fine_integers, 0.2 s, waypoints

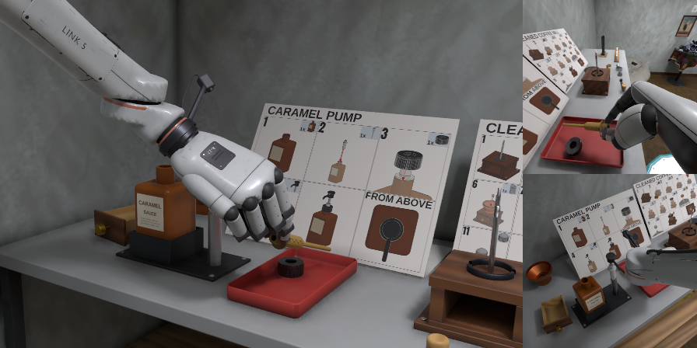R 500 -231 114, 51 -19 -84, -36 -93 0, 2, tips 22 50 176, 23 82 179, 10 64 89, -14 61 80, -31 59 73. Camera -331 -547 400, 90 37 -22, 38 -92 2
49972,-23128,11424,28698,-5280,8480,163,2225,4998,17645,2261,8213,17885,964,6368,8947,-1419,6059,8000,-3131,5933,7265

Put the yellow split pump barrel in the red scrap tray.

49994,-23105,10337,28703,-5268,8474,0,2317,5527,17527,2351,7643,17723,960,6341,9186,-1426,6022,8191,-3010,5837,7418
